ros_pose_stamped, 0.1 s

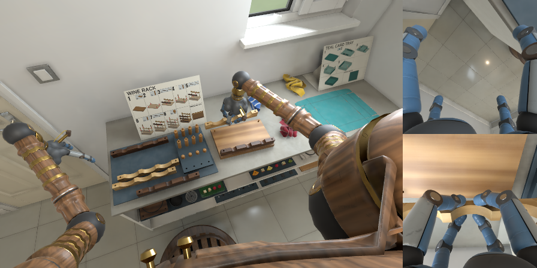R 677 -390 109, 0 1 -100, 73 68 1, 28, tips 0 -24 178, 24 -1 177, -2 23 177, -24 2 177. L 638 479 125, 0 0 -100, 0 -100 0, 195, tips 0 110 179, 110 0 179, 0 -110 179, -110 0 179. Base. Head -18 56. Camera 105 -22 942, 53 -17 -83, -30 -95 0
right_pose: {position: {x: 0.6774, y: -0.3897, z: 0.1094}, orientation: {x: -0.397, y: -0.918, z: -0.004, w: 0.003}}
right_gripper: {position: 0.0284}
right_thumb: {thumb_x: 0.0000, thumb_y: -0.0245, thumb_z: 0.1776}
right_index: {index_x: 0.0244, index_y: -0.0013, index_z: 0.1768}
right_middle: {middle_x: -0.0020, middle_y: 0.0235, middle_z: 0.1771}
right_ring: {ring_x: -0.0245, ring_y: 0.0018, ring_z: 0.1771}
left_pose: {position: {x: 0.6382, y: 0.4794, z: 0.1252}, orientation: {x: -1.000, y: 0.000, z: 0.001, w: 0.000}}
left_gripper: {position: 0.1954}
left_thumb: {thumb_x: 0.0000, thumb_y: 0.1098, thumb_z: 0.1788}
left_index: {index_x: 0.1097, index_y: 0.0000, index_z: 0.1789}
left_middle: {middle_x: 0.0000, middle_y: -0.1098, middle_z: 0.1788}
left_ring: {ring_x: -0.1098, ring_y: 0.0000, ring_z: 0.1788}
base: {forward: 0.0000, left: 0.0000, turn_left: 0.000}
head: {pan: -0.307, tilt: 0.979}

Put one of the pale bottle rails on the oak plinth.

right_pose: {position: {x: 0.6824, y: -0.4268, z: 0.0913}, orientation: {x: -0.397, y: -0.918, z: -0.003, w: 0.000}}
right_gripper: {position: 0.0131}
right_thumb: {thumb_x: -0.0010, thumb_y: -0.0165, thumb_z: 0.1736}
right_index: {index_x: 0.0154, index_y: 0.0069, index_z: 0.1723}
right_middle: {middle_x: 0.0069, middle_y: 0.0144, middle_z: 0.1723}
right_ring: {ring_x: -0.0135, ring_y: -0.0080, ring_z: 0.1711}
left_pose: {position: {x: 0.6380, y: 0.4791, z: 0.1251}, orientation: {x: -1.000, y: 0.000, z: 0.001, w: 0.001}}
base: {forward: -0.0001, left: 0.0000, turn_left: 0.000}
